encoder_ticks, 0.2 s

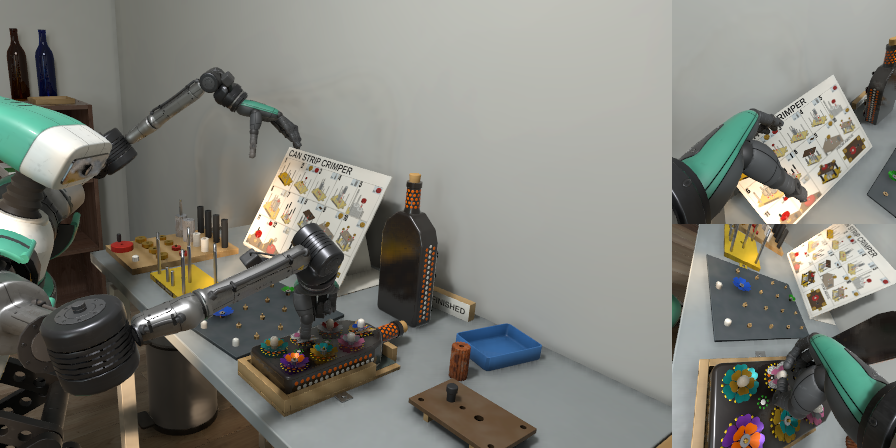R joints 122 60 -88 82 123 -78 -53, 607 -261 66, 1 0 -100, 26 96 0, 6, tips 17 31 106, 18 62 108, 6 43 70, -9 41 63, -22 40 57. L joints 141 55 -81 80 92 -75 35, 666 265 296, 20 -31 -93, -98 -4 -19, 96, tips 15 12 123, 21 -106 124, 4 -106 125, -13 -107 122, -28 -104 102. Torso joints 76. Base. Camera 354 -1146 555, 31 90 -30, 95 -31 4
3439,2735,1044,2982,3446,1161,1445,6,17,31,106,18,62,108,6,43,70,-9,41,63,-22,40,57,3652,2677,1127,2961,3090,1200,2451,96,15,12,123,21,-106,124,4,-106,125,-13,-107,122,-28,-104,102,76,0,0,2048

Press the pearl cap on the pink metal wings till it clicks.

3443,2734,1047,2979,3446,1155,1448,5,17,32,106,17,62,108,6,43,72,-9,41,65,-21,39,59,3652,2677,1127,2961,3090,1200,2451,96,15,12,123,21,-106,124,4,-106,125,-13,-107,122,-28,-104,102,76,0,0,2048
